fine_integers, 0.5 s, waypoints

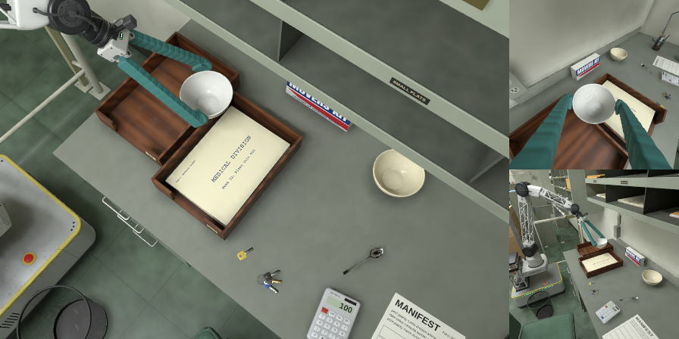R 800 -519 191, 38 -52 -77, -81 -59 1, 148. Camera 358 -1040 1279, 30 22 -93, 61 -79 1
80019,-51879,19095,24005,-12163,8670,14765

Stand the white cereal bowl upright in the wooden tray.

82818,-36892,16588,24854,-11200,8828,13237
